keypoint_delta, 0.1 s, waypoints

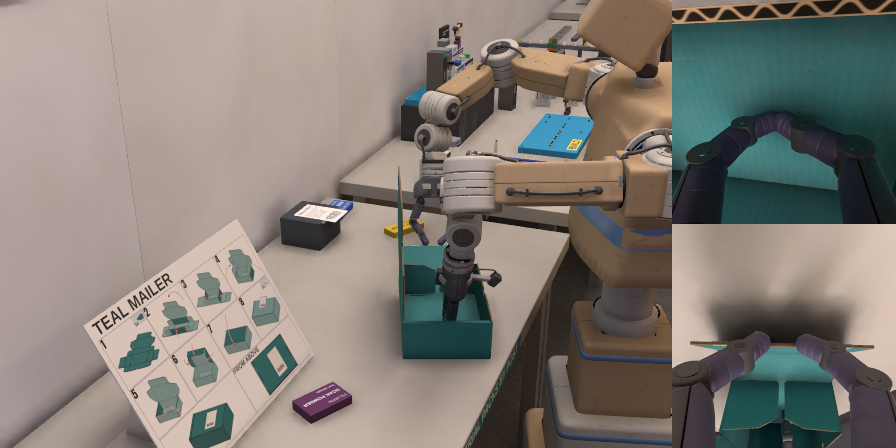R 203 802 1723, -2 93 -37, 100 0 -6, 19, tips 0 -19 146, 0 17 146. L 197 846 1417, -9 98 19, -6 18 -98, 0, tips 0 0 143, 0 -10 145. Base. Camera 1662, -1 40 92, 100 3 0

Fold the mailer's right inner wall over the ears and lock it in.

R499455484456484469541475451t500477499i500525500 L500509500499500497499500497t500483489i500535478 B500500500
